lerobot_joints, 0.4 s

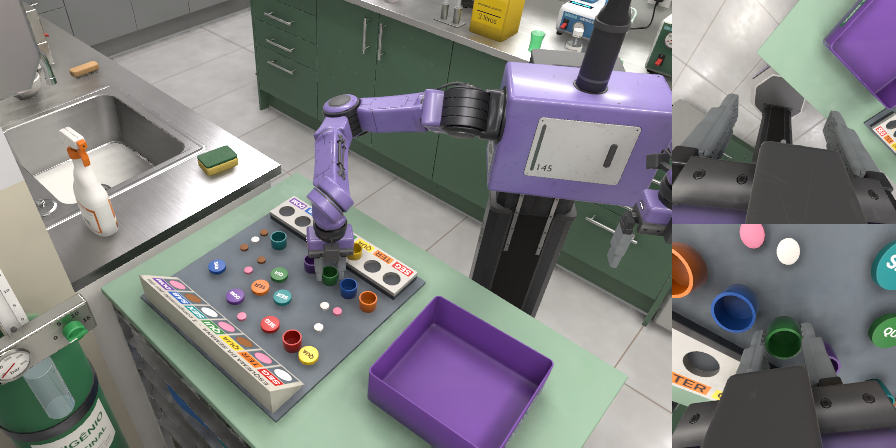R joints 133 114 47 118 -67 -116 33, 345 -492 924, -1 0 -100, 27 -96 0, 37. L joints 155 2 37 82 12 -95 65, 487 44 1206, 0 0 -100, 0 -100 0, 94. Torso joints 781. Base. Camera 1192 -340 1845, -73 -12 -67, -17 98 1
{"right_j1.pos": 132.5, "right_j2.pos": 113.8, "right_j3.pos": 46.5, "right_j4.pos": 117.8, "right_j5.pos": -66.9, "right_j6.pos": -116.2, "right_j7.pos": 32.9, "right_grip.pos": 39, "left_j1.pos": 155.0, "left_j2.pos": 1.8, "left_j3.pos": 36.8, "left_j4.pos": 81.7, "left_j5.pos": 12.2, "left_j6.pos": -94.7, "left_j7.pos": 65.2, "left_grip.pos": 100, "t1.pos": 780.8, "forward.pos": 0.0, "left.pos": 0.0, "turn_left.pos": 0.0}

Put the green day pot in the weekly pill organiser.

{"right_j1.pos": 129.7, "right_j2.pos": 116.4, "right_j3.pos": 58.0, "right_j4.pos": 122.2, "right_j5.pos": -55.4, "right_j6.pos": -129.1, "right_j7.pos": 40.1, "right_grip.pos": 35, "left_j1.pos": 155.1, "left_j2.pos": 1.8, "left_j3.pos": 36.8, "left_j4.pos": 81.8, "left_j5.pos": 12.2, "left_j6.pos": -94.7, "left_j7.pos": 65.3, "left_grip.pos": 100, "t1.pos": 780.7, "forward.pos": 0.2, "left.pos": 0.0, "turn_left.pos": 0.0}
